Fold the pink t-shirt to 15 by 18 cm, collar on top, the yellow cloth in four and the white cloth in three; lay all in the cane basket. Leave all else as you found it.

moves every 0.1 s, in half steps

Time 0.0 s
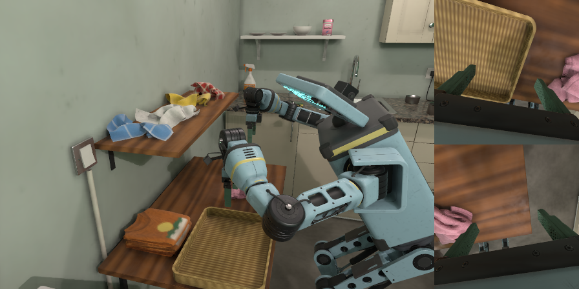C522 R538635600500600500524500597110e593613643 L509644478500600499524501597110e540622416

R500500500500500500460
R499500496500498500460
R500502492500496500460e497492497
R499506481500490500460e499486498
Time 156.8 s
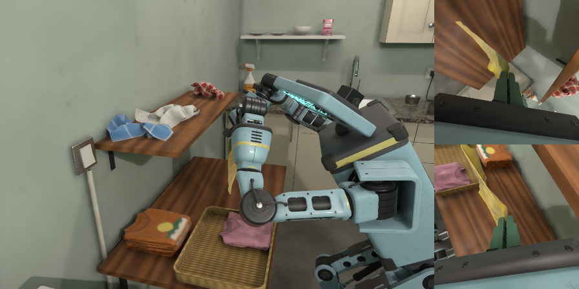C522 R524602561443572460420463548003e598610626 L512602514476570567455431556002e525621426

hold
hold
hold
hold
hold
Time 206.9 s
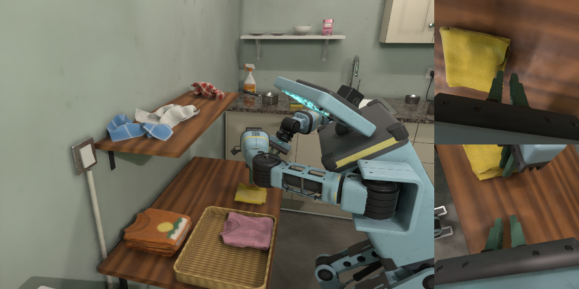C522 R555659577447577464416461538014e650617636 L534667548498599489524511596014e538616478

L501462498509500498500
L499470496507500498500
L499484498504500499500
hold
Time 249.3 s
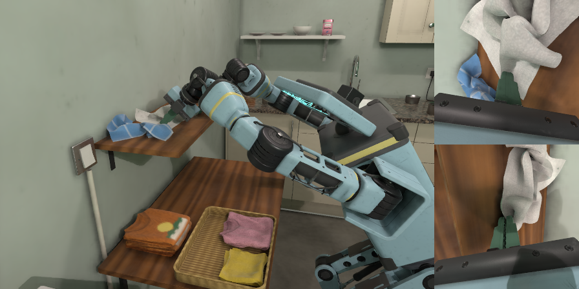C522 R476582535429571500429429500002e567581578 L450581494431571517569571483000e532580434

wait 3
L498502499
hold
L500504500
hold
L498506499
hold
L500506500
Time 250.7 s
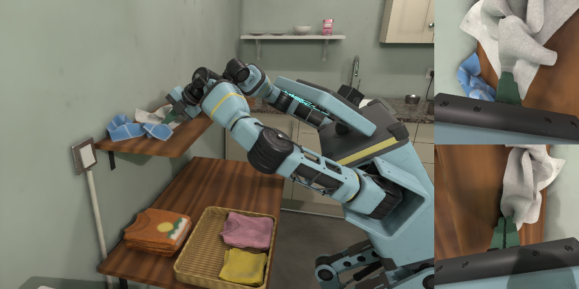C522 R476582535429571500429429500002e567581578 L451581493431570517568571483000e532580432

L524506495
L529506494
L532504491
L534506491
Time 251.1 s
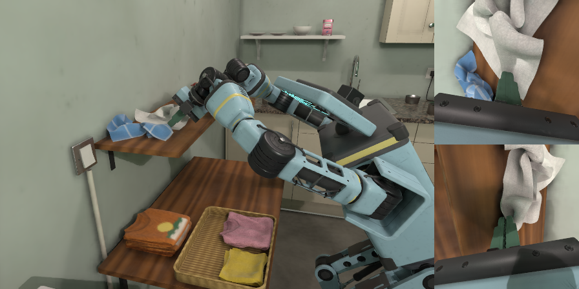C522 R476582535429571500429429500002e567581578 L457581492431570517568571483000e532581426

L536506492
L538504492
L538506492
L536506490
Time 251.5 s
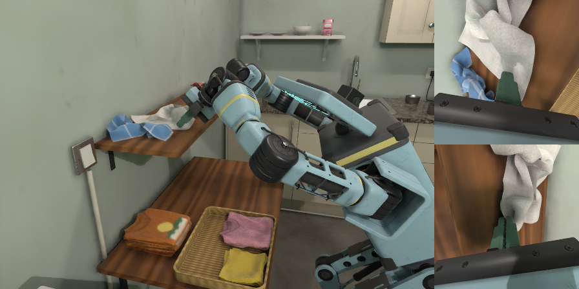C522 R476582535429571500429429500002e567581578 L465581490431570517568572483000e533581420

L536506490
L536504490
L536504492
L533506493
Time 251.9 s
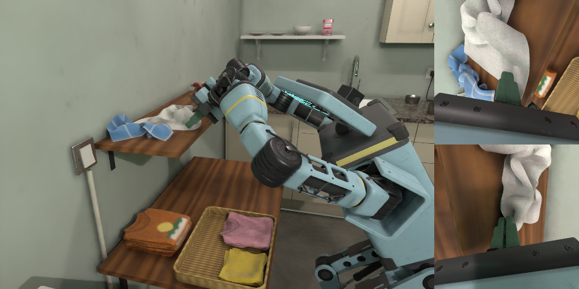C522 R476582535429571500429429500002e567581578 L473581488431570517568572483000e533581415

L531504494
L527504493
L521504494
L516504496
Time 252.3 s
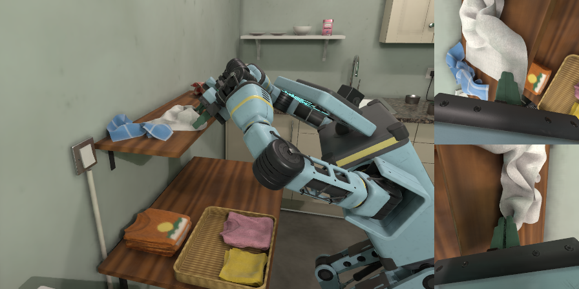C522 R476582535429571500429429500002e567581578 L478581486431570517568572483000e534581412

L511504499
L507504498
L504504499
hold
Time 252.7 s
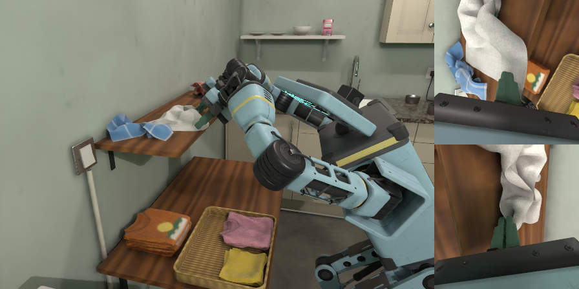C522 R476582535429571500429429500002e567581578 L480581486431570517568571483000e534581412

hold
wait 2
L500498500
L500492500
L502480501
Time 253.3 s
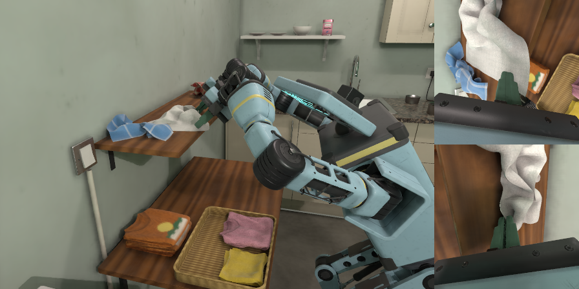C522 R476582535429571500429429500002e567581578 L480580486431571517568571483000e534581412

L504470499499502502526
L513466498501502504500
L521466494502500507500
L530472490502500509500
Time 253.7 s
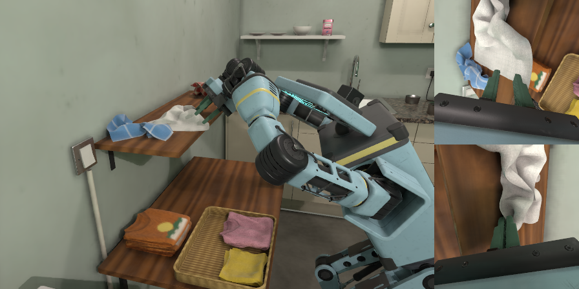C522 R476582535429571500429429500002e567581578 L483573485429568518565574483026e536578412

L535480487502500509500
L535492487504500509500
L535504487503500511500
L530514490502500509500
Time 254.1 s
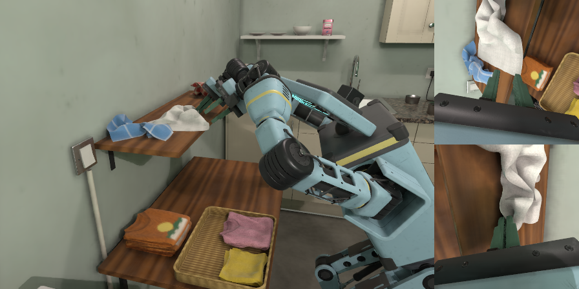C522 R476582535429571500429429500002e567581578 L491572482423561520559579485026e537578407

L526518491502500507500
L519516493503500505500
L511512497501500504500e506500487
L504506499
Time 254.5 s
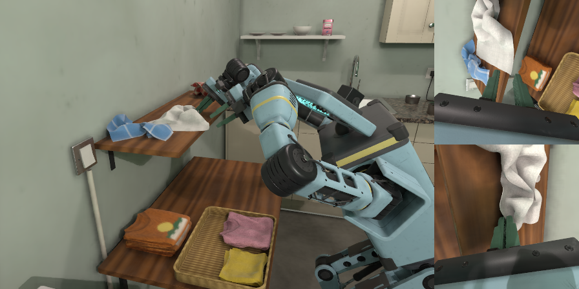C522 R476582535429571500429429500002e567581578 L495575481421558520556582486026e538580402

hold
hold
hold
L501502502499498502500
L501506504500496506500
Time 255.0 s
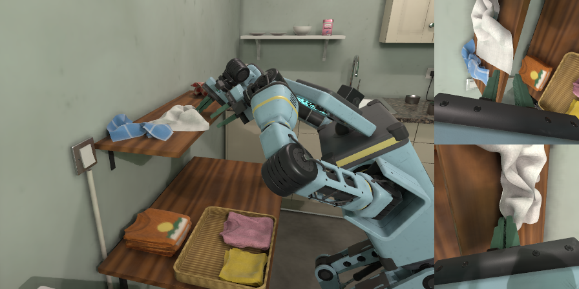C522 R476582535429571500429429500002e567581578 L495575481420557519555582486026e538580402

L499510510502490513500
L497514512503486518500
L494514513504484522500
L491514510503482524500
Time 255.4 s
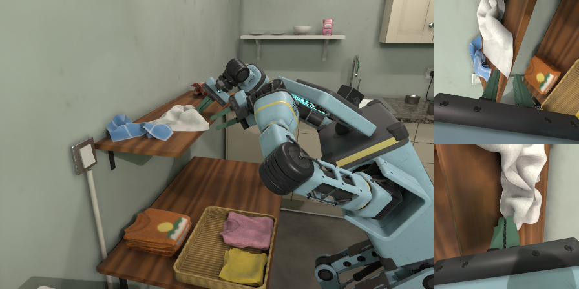C522 R476582535429571500429429500002e567581578 L494578484411544512544590494026e537580405

L490514507503486518500
L486514504501492511500
L480514503
L476512503
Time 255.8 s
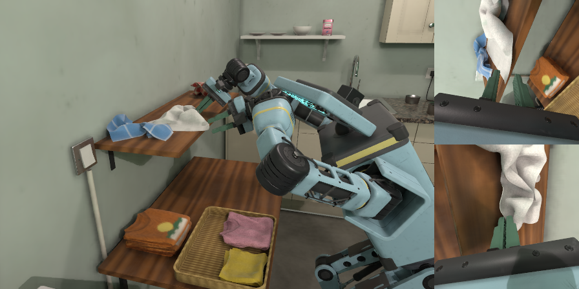C522 R476582535429571500429429500002e567581578 L490581485408538507538593497026e536582407

L472510502
L475508501
L482504499
L488500499
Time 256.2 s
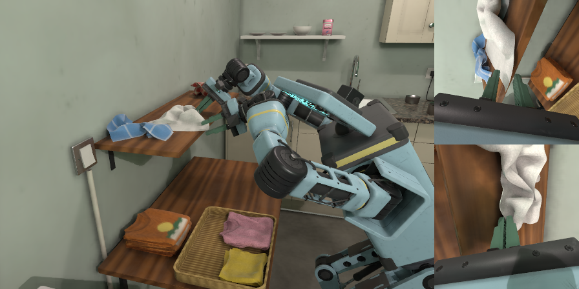C522 R476582535429571500429429500002e567581578 L485582485408538507538593497026e535583407

hold
hold
hold
R500500500500500500497 L500502500500500500492
L500504500
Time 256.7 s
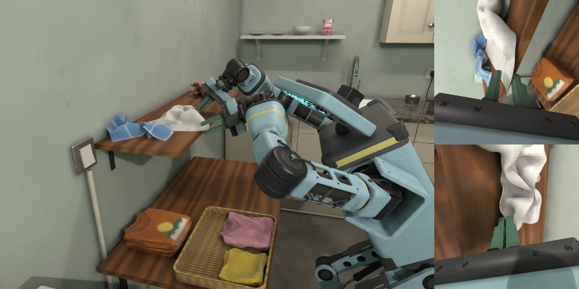C522 R476582535429571500429429500002e567581578 L485583485408538507538593497018e535584407

R500498500 L502504501500500500492
L502502499500500500492
L502502499500500500495
L500502500500500500496
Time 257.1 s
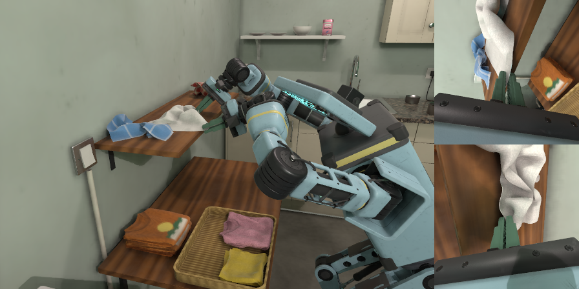C522 R476581535429571500429429500002e567581578 L485583485408538507538593497003e535584407

L499500502500500500497
hold
R500498500 L500504500
L500504500501500498497
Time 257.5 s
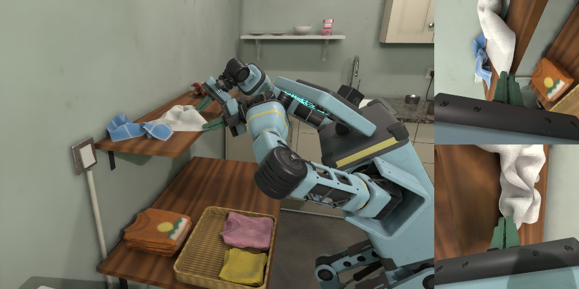C522 R476581535429570500430429500002e567581577 L485582485407537507537593497002e535584407

hold
L500506500
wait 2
R502496501 L502502501
R506488502500502500500 L504496501499500496500
R512476503499504502500 L508486502498502491500
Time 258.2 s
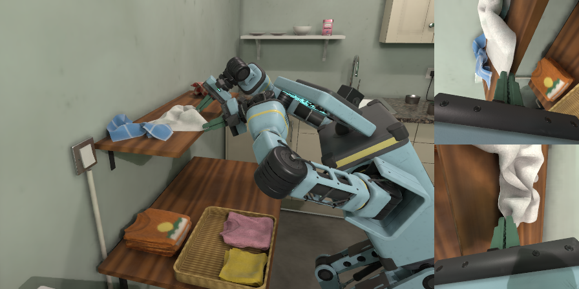C522 R477580535429570500430429501002e567580577 L486582485408538507538592497002e535584407

R519468506501506502500 L512476503498502491500
R527466508501506502500 L517468505500502492500e508476507
R533466509501506502500 L519466506500504492500e510474507
R538468511499506502500 L521468506498504493500
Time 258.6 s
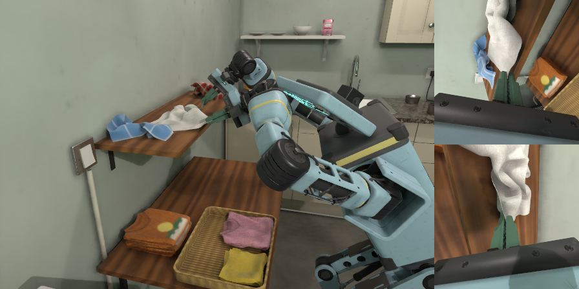C522 R482573537428569504431428503002e570576579 L489576486411544509544590496002e536579409

R544472515500506500500 L521472506498504493500
R546476515500506500500 L522472509500504494500
R548476514499506502500 L523472507500506494500
R550478515501506502500 L523474507500506494500
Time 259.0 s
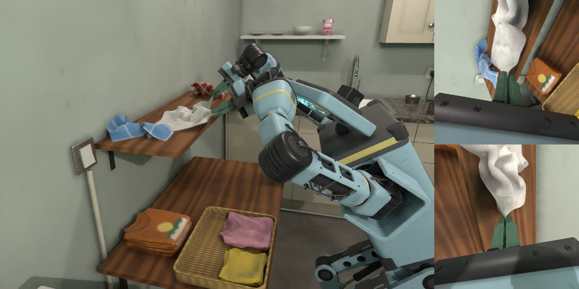C522 R492567540427568507432427507002e573574584 L494570487413549512548587493002e538575411

R550476515502506501500 L523472507500504494500
R546474513500504500500 L522472509500504494500
R544474515500504500500e524480517 L522470509500504494500
R542472514499506502500 L521468508498504493500
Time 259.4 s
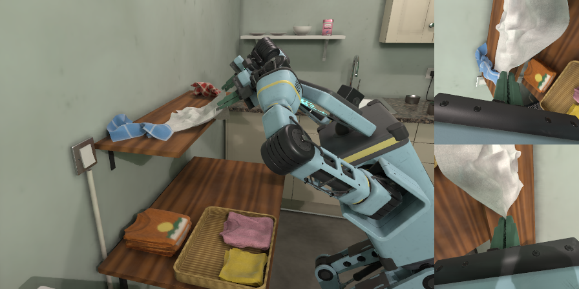C522 R502561543427567510433426509002e578570588 L499563489416553514552585491002e539571414

R540468514499506502500 L521464508498504493500
R536466513502504501500 L519462508499504496500
R533464514502504501500 L516462509499502496500
R534460512499506502500 L516460509498502493500e517470520
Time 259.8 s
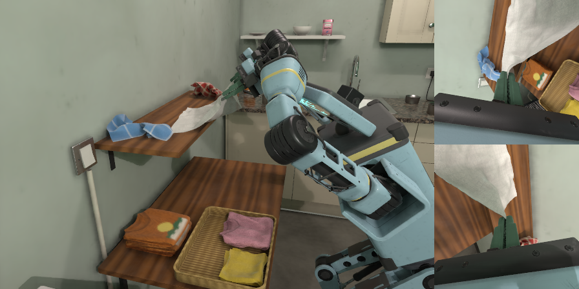C522 R511554545426566513434425511002e582566589 L503555490419557516556582489002e542566418

R534460512499506502500 L518456509498504493500
R534458512501506502500 L518456509500504494500
R530458511 L516456511500502494500
R528456510500504500500 L514454510499502496500
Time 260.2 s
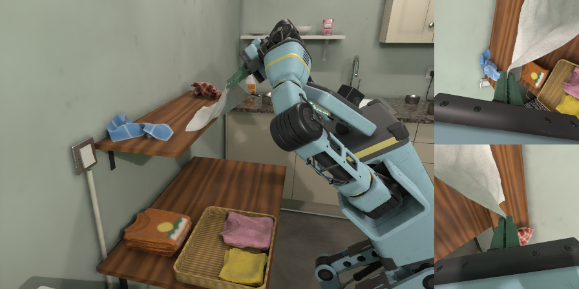C522 R518545548426565516436424513002e586561589 L507546493423561517560579487002e546560423

R528456512499506502500 L514454510499504496500
R526458512 L514456508499504496500
R521462508501504502500 L512460508499502496500
R513474506 L507472506
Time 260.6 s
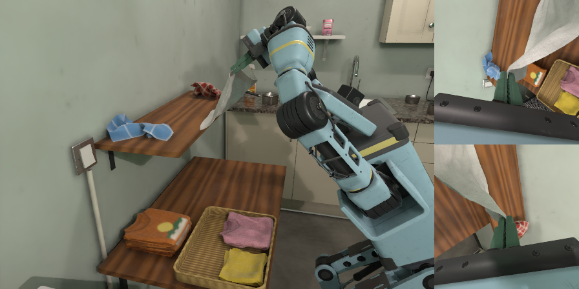C522 R524535550426565518437424515002e590556586 L510536494426564519562577485002e550555429

R508486502 L503484503499500498500
R504494501
hold
L500500500
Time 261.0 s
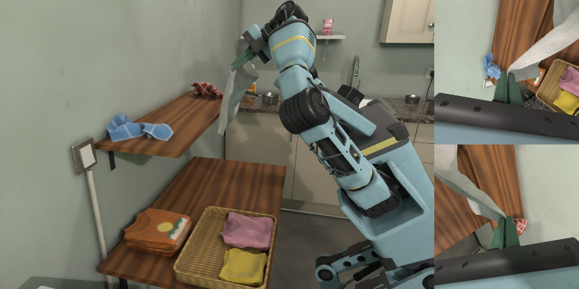C522 R525533551426564519438423515002e591555585 L510534495426565518563576484002e552553431

hold
hold
hold
hold
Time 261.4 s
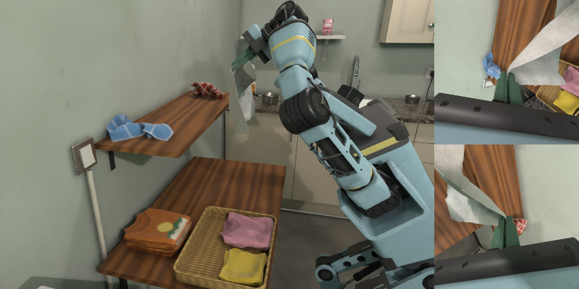C522 R525533551426564519438423515002e591555585 L510534495426565518563576484002e552553431

hold
hold
hold
hold
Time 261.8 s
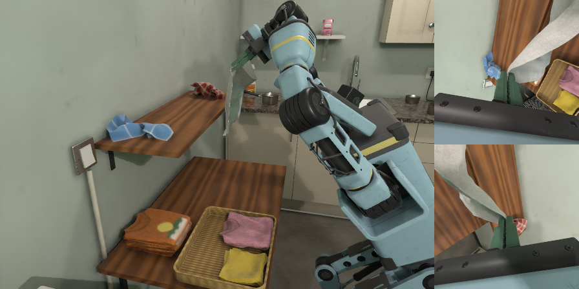C522 R525534551426564519438423515002e591555585 L510534495426565518563576484002e552553431

hold
hold
hold
hold
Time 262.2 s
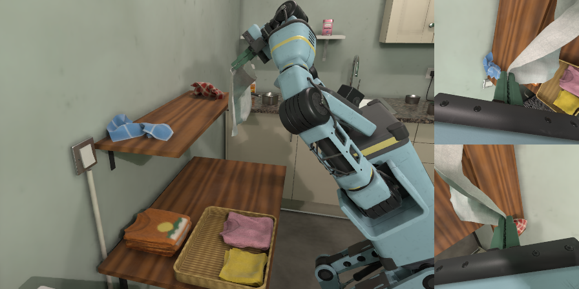C522 R525534551426564519438423515002e591555585 L510534495426565518563576484002e552553431

hold
hold
hold
hold
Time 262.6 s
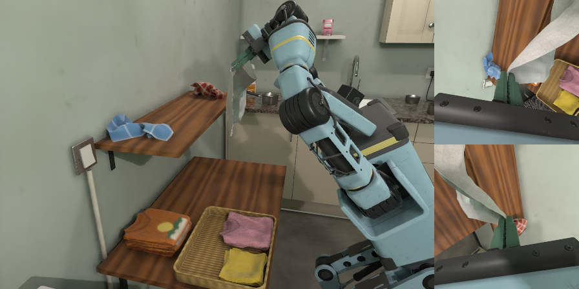C522 R525534551426564519438423515002e591555585 L510534495426565518563576484002e552553431

hold
hold
hold
hold
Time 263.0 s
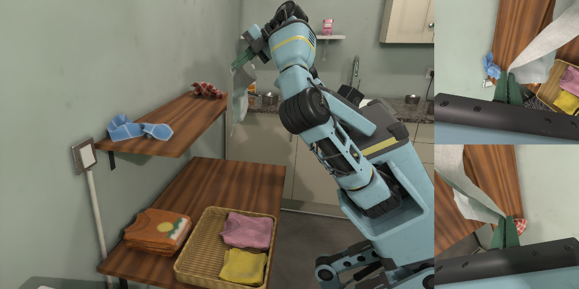C522 R525534551426564519438423515002e591555585 L510534495426565518563576484002e552553431

hold
hold
hold
hold
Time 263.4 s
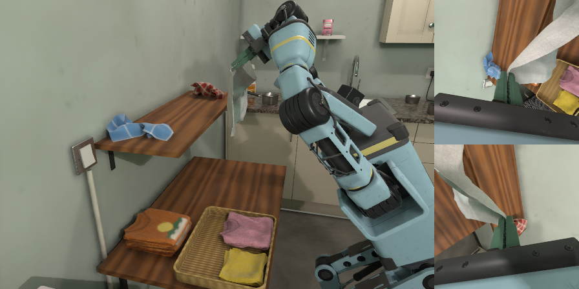C522 R525534551426564519438423515002e591555585 L510534495426565518563576484002e552553431

hold
hold
hold
hold
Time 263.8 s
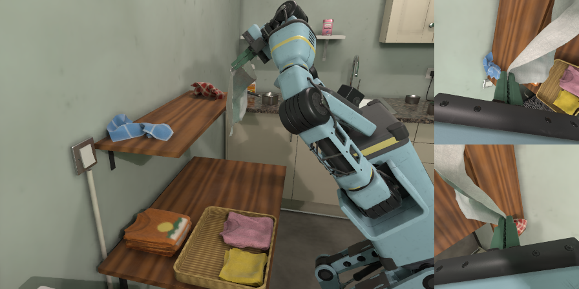C522 R525534551426564519438423515002e591555585 L510534495426565518563576484002e552553431

hold
hold
hold
hold
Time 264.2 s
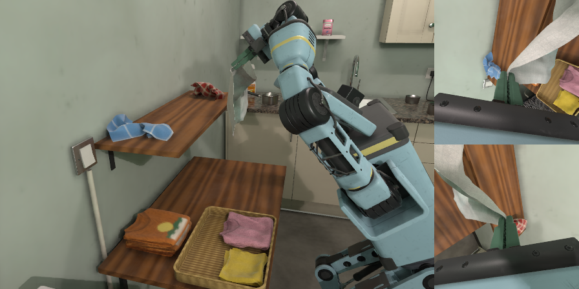C522 R525534551426564519438423515002e591555585 L510534495426565518563576484002e552553431

hold
hold
hold
hold
